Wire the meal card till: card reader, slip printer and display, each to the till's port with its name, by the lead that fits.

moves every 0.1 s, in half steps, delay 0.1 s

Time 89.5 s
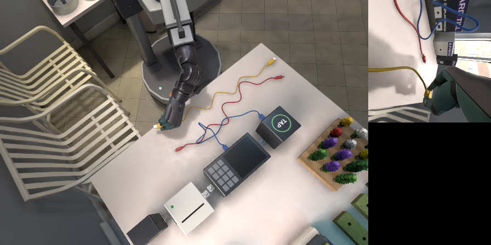C570 R462711324424564489515500401000t514537622i515565622m507533570r492529564l483531556e489674381

R500478497
R499490498
hold
hold
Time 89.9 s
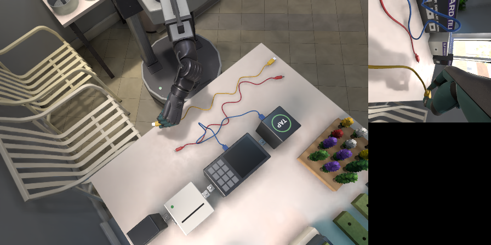C570 R462707324424564489515500401000t514537622i515565623m507533570r492529564l483531556e489672381

hold
B501498500
B505489500
B512476500
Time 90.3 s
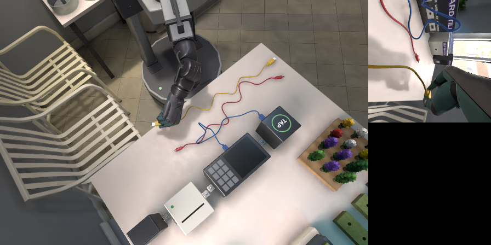C570 R462707323424564489515500401000t514537622i515565623m507533570r492529564l483531556e487672379

R497504493 B519464500
B522457500
B522456500
B519462499
